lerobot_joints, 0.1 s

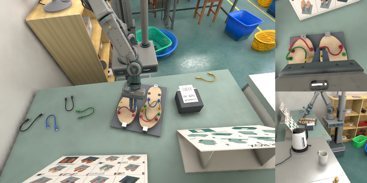R joints -142 -25 -126 128 -86 33 100, 552 16 880, 52 -16 -84, -31 -95 -1, 8. Torso joints 422. Camera 884 64 1516, -57 -2 -82, 8 99 -8
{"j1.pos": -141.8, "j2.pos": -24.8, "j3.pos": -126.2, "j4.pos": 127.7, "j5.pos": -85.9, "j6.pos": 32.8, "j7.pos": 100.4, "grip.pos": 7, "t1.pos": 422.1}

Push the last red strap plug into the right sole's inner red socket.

{"j1.pos": -141.5, "j2.pos": -26.8, "j3.pos": -125.3, "j4.pos": 128.7, "j5.pos": -93.4, "j6.pos": 34.3, "j7.pos": 106.7, "grip.pos": 0, "t1.pos": 422.1}
